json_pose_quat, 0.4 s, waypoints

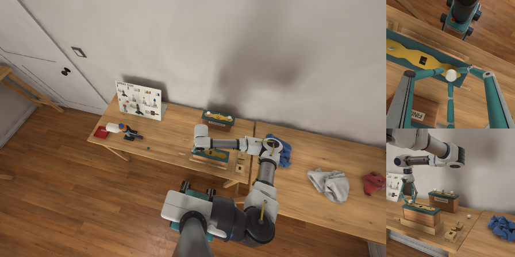R 400 66 180, 0 0 -100, 10 99 0, 40, tips 0 -26 199, 22 14 200, -23 13 200. Base. Camera 37 12 1245, 43 12 -89, 27 -96 0
{"arm": {"position": [0.400, 0.066, 0.180], "rotation": [0.002, 0.050, 0.999, -0.002], "gripper": 0.040, "thumb": [0.000, -0.026, 0.199], "index": [0.022, 0.014, 0.200], "middle": [-0.023, 0.013, 0.200]}, "base": [0.000, 0.000, 0.000]}

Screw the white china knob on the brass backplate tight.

{"arm": {"position": [0.401, 0.067, 0.180], "rotation": [0.001, -0.498, 0.867, 0.000], "middle": [-0.023, 0.014, 0.200]}}
